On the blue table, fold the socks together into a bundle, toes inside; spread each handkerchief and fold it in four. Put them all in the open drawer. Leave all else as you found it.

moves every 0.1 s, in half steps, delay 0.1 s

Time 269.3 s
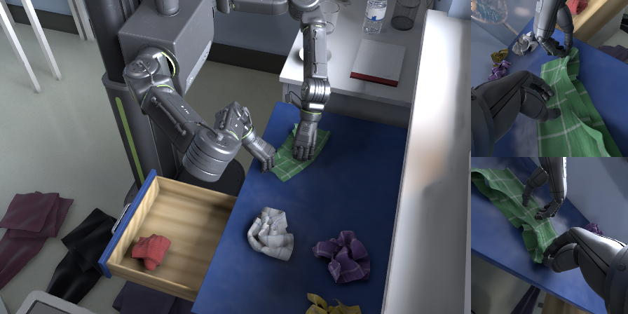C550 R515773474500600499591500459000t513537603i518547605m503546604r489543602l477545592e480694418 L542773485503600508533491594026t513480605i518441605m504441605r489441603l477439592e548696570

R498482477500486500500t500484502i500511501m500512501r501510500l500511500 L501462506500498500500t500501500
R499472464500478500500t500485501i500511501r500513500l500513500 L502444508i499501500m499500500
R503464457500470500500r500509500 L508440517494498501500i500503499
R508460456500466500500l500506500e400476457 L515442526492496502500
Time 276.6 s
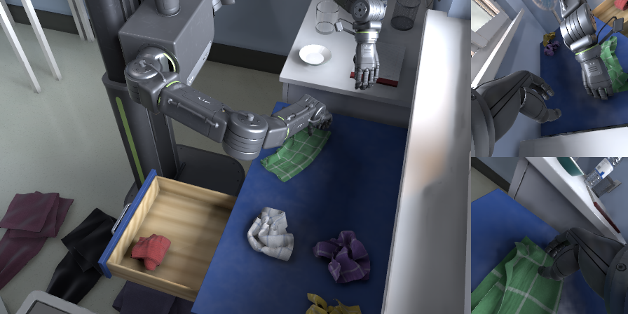C550 R556773509500600500552500586027t513519604i518559606m503559605r489560602l476561592e500700438 L585730516500600500503500600028t513481605i518440605m503440605r489440603l477438592e546683600

Rt500505500i500494500m500496501r500494500l501494500
Rt500504500i500494500m500496501r500494500l501494500
Rt500504500i500494499m500496500r500494500l500494500
Rt500504500i500493499m500495500r500494500l500494499
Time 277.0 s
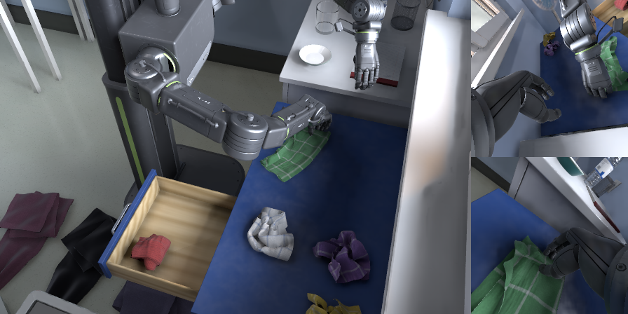C550 R556773509500600500551500586016t512523604i518552606m503553605r489552602l477555592e499700438 L585730516500600500503500600028t513481605i518440605m503440605r489440603l477438592e546683600

R496502500t500505500i500494500m500495500r500494500l500494500
Rt500505500i500495500r500494500l500494500
R498504499t500506500i500494499m500495500r500494500l500495500
Rt500506500i500493498m500495500r500494500l500494500
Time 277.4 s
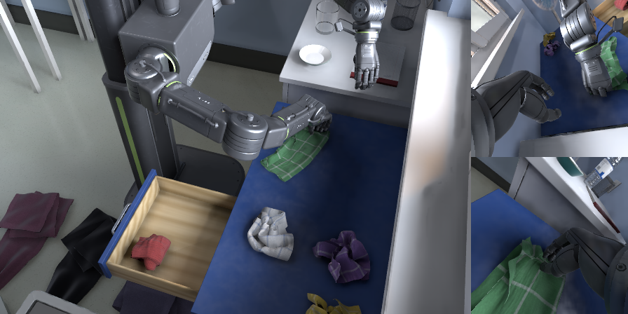C550 R556773509500600500551500586008t512526605i518546606m503548605r489545603l477548592e499700438 L585730516500600500503500600028t513481605i518440605m503440605r489440603l477438592e546683600

Rt500506500m500495500r500495499l500494500
Ri499495499m500495500
Rt500502499m500495500
Rt500504499
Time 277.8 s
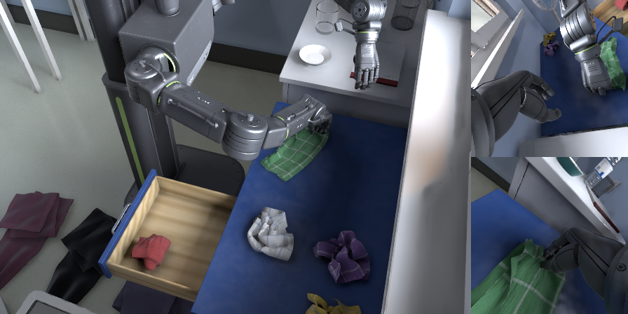C550 R556773509500600500552500586001t512529606i519544606m503543606r489539602l476541592e499700438 L585730516500600500503500600028t513481605i518440605m503440605r489440603l477438592e546683600

R496504500t501514496i499494498m500497498
R496504500t502523492i499491496m500496497
Rt503528489i499488495m501495496
hold
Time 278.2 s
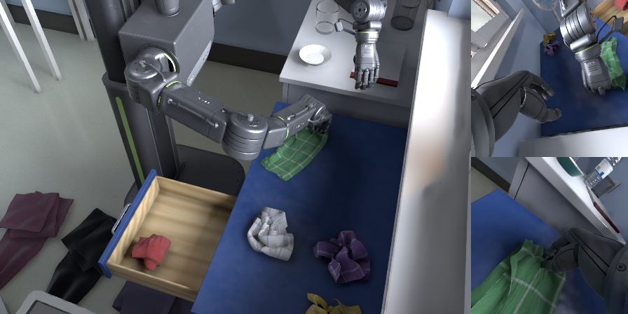C550 R556773509500600500551500586000t512529605i518543606m503542606r489539602l476540592e499700438 L585730516500600500503500600028t513481605i518440605m503440605r489440603l477438592e546683600

R498504499
R497504498i494489495m500492496
hold
hold
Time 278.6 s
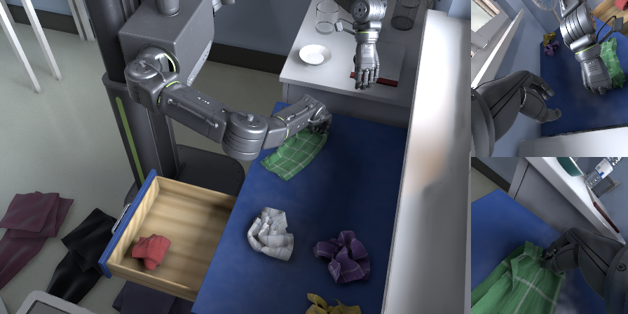C550 R556773509500600500551500586000t512530605i519542606m504543606r489539602l476540592e499700437 L585730516500600500503500600028t513481605i518440605m503440605r489440603l477438592e546683600

R497504498i499487494
hold
R496504495
hold
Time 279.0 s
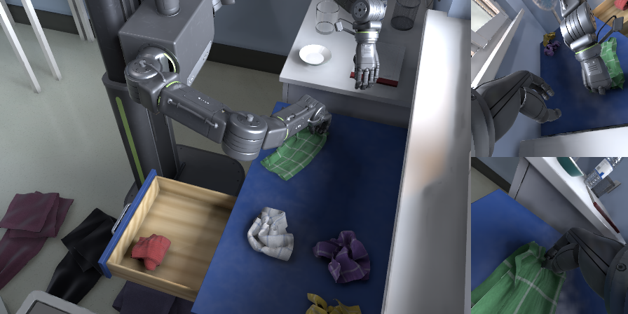C550 R556773509500600500551500586000t511531605i514543605m503543606r489539602l476540592e499700437 L585730516500600500503500600028t513481605i518440605m503440605r489440603l477438592e546683600

hold
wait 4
R495494497
R496480495503502499500
R494464491505502496500
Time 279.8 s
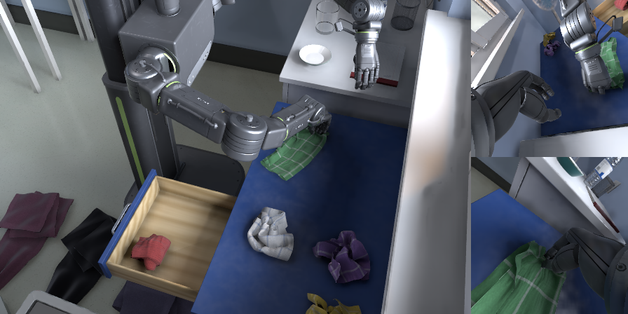C550 R556773508500600500551500586000t511531605i514543605m503543606r489539602l476540592e499700437 L585730516500600500503500600028t513481605i518440605m503440605r489440603l477438592e546683600

R491448488508504495500
R487442480511504493500
R485442474514504492500
R479448469515504491500
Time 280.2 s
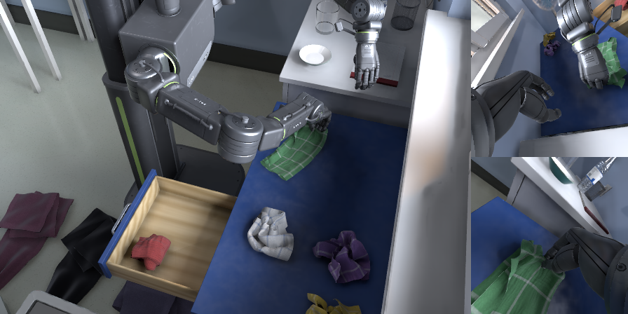C550 R555766506503600504553495585000t511531605i514543605m503543606r489538602l476540592e496697433 L585730516500600500503500600028t513481605i518440605m503440605r489440603l477438592e545683600

R476454462515506491500
R472458457516506489500e444492447
R471466456516506489500
R472474462515504491500
